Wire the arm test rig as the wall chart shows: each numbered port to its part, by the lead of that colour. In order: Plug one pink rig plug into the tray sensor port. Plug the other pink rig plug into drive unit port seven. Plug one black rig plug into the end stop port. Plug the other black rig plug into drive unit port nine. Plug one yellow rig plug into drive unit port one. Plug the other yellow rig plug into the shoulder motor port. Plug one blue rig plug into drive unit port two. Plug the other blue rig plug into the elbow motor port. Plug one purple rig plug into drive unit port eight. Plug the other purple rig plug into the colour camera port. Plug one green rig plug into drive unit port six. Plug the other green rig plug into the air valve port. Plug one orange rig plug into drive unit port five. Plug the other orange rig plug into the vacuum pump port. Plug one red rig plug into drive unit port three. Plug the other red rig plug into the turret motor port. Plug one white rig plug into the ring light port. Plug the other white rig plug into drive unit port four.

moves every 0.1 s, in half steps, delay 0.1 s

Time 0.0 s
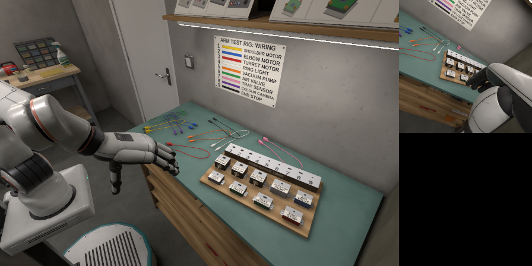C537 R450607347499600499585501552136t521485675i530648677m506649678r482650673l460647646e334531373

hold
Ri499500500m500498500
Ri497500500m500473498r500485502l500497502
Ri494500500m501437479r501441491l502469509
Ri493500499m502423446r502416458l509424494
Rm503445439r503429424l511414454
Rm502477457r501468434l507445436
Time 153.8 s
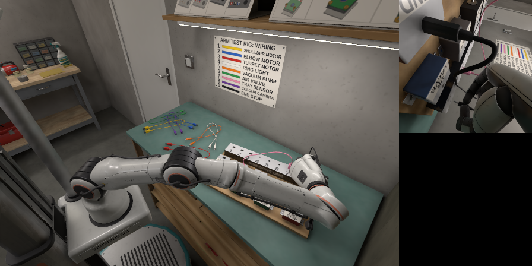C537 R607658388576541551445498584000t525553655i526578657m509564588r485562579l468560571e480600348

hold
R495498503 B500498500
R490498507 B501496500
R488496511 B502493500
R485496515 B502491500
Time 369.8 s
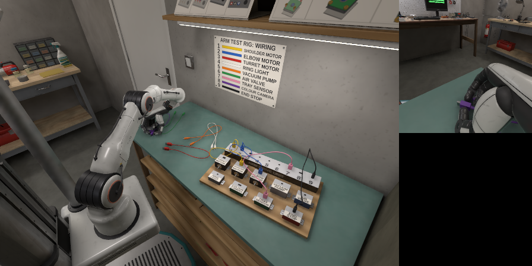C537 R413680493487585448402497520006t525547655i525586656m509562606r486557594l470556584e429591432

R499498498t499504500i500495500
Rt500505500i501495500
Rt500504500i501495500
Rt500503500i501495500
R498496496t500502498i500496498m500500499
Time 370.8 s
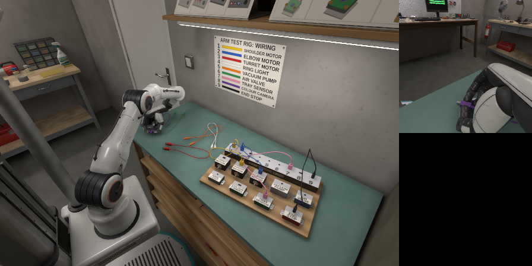C537 R413676494487585448402497519000t524552654i526580656m509562600r486557589l470557581e429589431

R499472498m500500496r500501496l500501497
R499482498m500500496r500501496l500501497
Rm500500496r500501496l500501497
Rm500500496r500501496l500501497
R500498496m500501496r499501497l500501497
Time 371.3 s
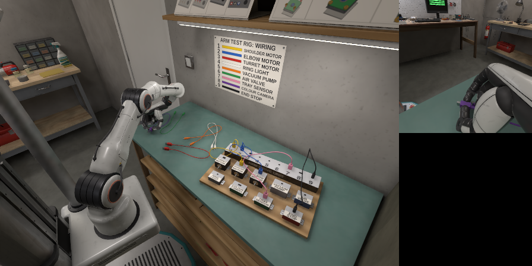C537 R413672494487585448402497519000t524552654i526580656m510562593r486558583l470558575e429587430

hold
Rm500502498r499502498
R499498498
hold
hold
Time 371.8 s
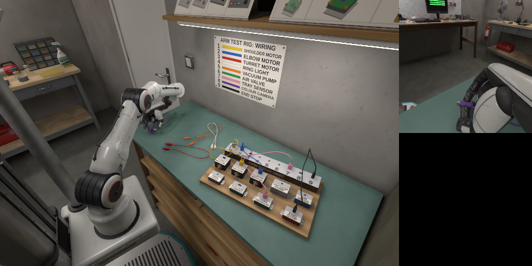C537 R413672494487584448402497519000t524552654i526580656m510564589r485560580l469559573e429587430

hold
hold
hold
hold
hold
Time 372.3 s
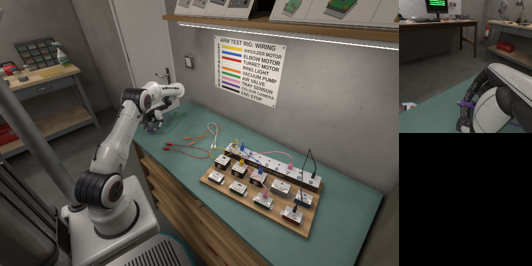C537 R413672494487584448402497519000t524552654i526580656m510564589r485560580l469559573e429587430

hold
hold
hold
hold
hold
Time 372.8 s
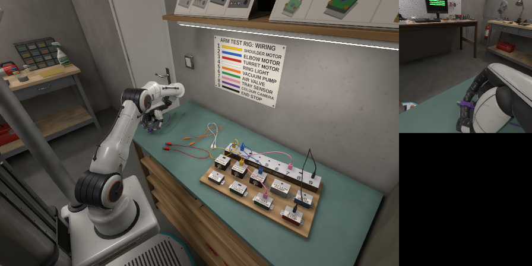C537 R413672494487584448402497519000t524552654i526580656m510564589r485560580l469559573e429587430

hold
hold
hold
hold
hold
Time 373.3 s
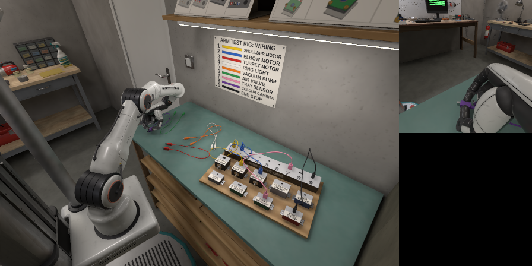C537 R413672494487584448402497519000t524552654i526580656m510564589r485560580l469559573e429587430

hold
hold
hold
hold
hold
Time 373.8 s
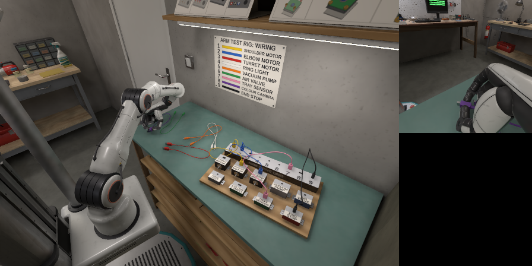C537 R413672494487584448402497519000t524552654i526580656m510564589r485560580l469559573e429587430

hold
hold
hold
hold
hold
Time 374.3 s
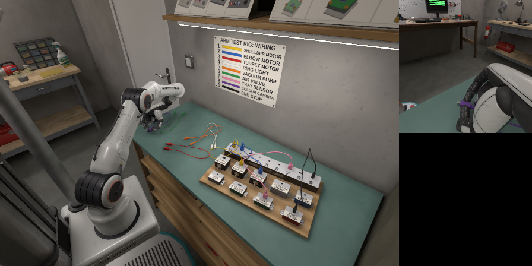C537 R413672494487584448402497519000t524552654i526580656m510564589r485560580l469559573e429587430

hold
hold
hold
R506482495502506499500
R516466492501514497500
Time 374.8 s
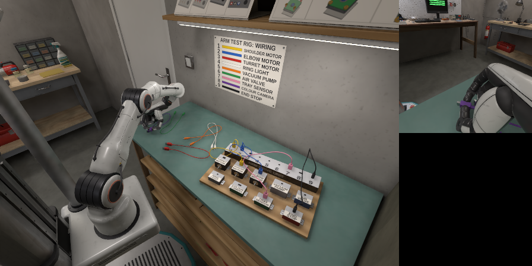C537 R413671493487584448402497520000t524552654i526580656m510564589r485560580l469559573e429587430

R527448486499520498500t502510496i502490496r500501499
R534438482499524498500
R542420481499532498500i502491496
R547408478499542498500t502512495i502490494
R551402476499550498500t502514494i502488493
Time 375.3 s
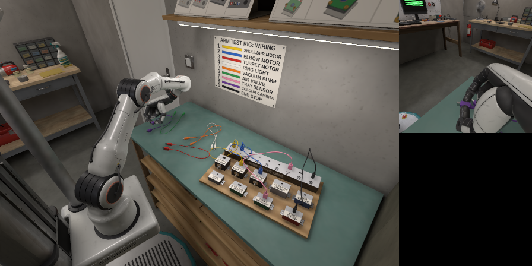C537 R421655490476585452410499543000t525552654i526579656m510564589r486561579l469559572e433574420

R552402475499552498500t502516493i502486492
R551400473499554498500t503518491i503484490
R549404472500554500500t504520490i504482489
R549406472500556500500t504521489i504481488
R549408472499556498500
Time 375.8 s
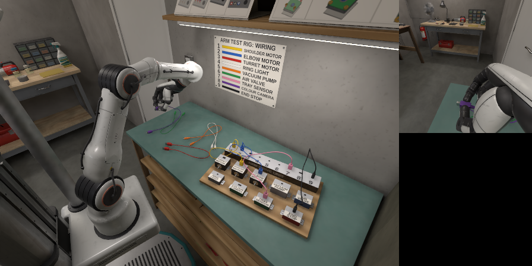C537 R434629485456584470443500582000t524552654i526579656m510564589r486561579l469559572e433553397

R547406473499556498500
R544408472502554499500
R544408472502552499500
R540414473499550498500
R534426478499544498500
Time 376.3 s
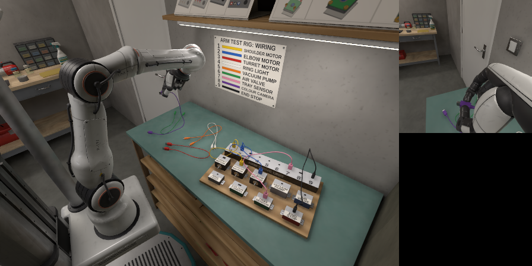C537 R447604480447584496493500600000t525552654i526579656m510564589r486561579l469559572e423541372

R530434480499538498500
R525444483499532498500
R519456485499526498500
R512468489499518498500
R510478493500512500500
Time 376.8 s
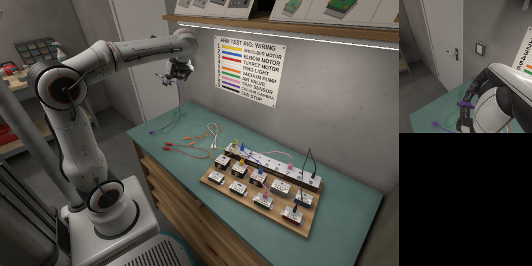C537 R454589476448585513525500597000t525552654i526579656m510564589r486561579l469559572e413538359

R504488495
Rt503519490i503483489
R499498498499500498500t503514493i502486492m500500498r500501499l500501499
Rt502510496i500490495m500501498r500502498l500501498
Rt502508496i499491495m500500499r500501499l500500499
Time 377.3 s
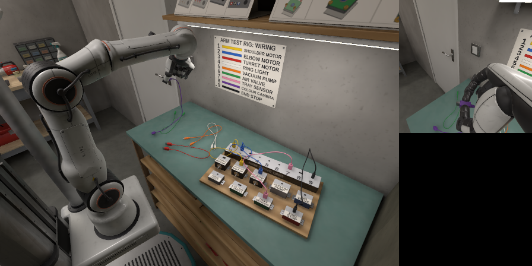C537 R455586476449585515529500596000t524552654i527580656m510564588r486561579l469560572e412538358

R501500497i502492496
Rl501499501
hold
B497498500
B488491500
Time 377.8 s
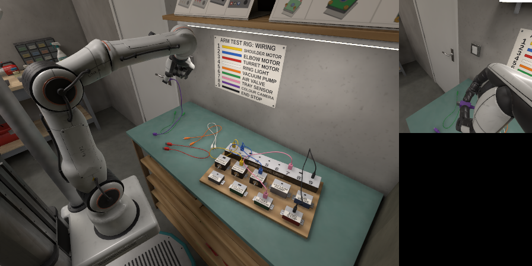C537 R455587476450585515529500596000t525552654i527579657m510564588r486562578l469559572e412538358

B477482500
Rt502510496i501491495m500500501r499500501 B471478500
Rr499500500 B474480499
Rt502509496i501492495 B484488499
hold
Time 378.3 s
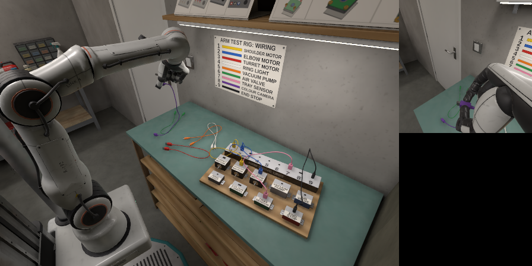C537 R449586461450585516530500596000t525552654i526579656m510564589r485562579l469559572e406538344

hold
R501500502500500500500
hold
hold
hold
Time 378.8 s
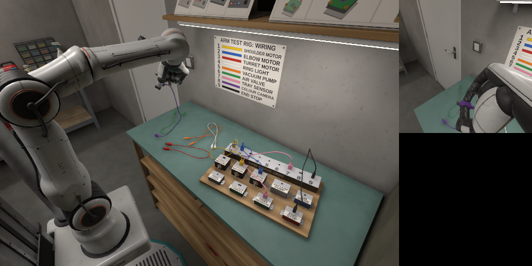C537 R449586461450585516530500596000t525552654i526580656m510564589r485561579l469559572e406538343

hold
hold
hold
hold
hold
